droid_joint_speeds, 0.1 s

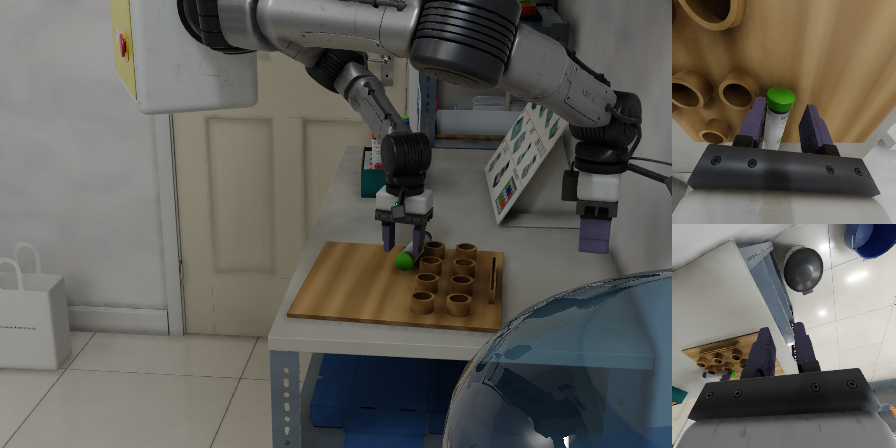R joints 96 68 -121 98 89 -65 66, 480 -450 1072, 1 0 -100, -58 -81 0, 26. L joints 63 15 -106 97 59 -73 -39, 388 -2 915, 0 0 -100, -77 64 0, 43. Torso joints 522. Base. Camera -248 -1475 1528, 31 89 -34, 95 -33 0

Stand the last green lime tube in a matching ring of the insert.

[0.00, 0.00, 0.00, 0.00, 0.00, 0.00, 0.00, 0.73, -0.07, -0.02, -0.03, -0.13, -0.05, 0.08, -0.05, 0.54, 0.000, 0.000, 0.000, 0.00]
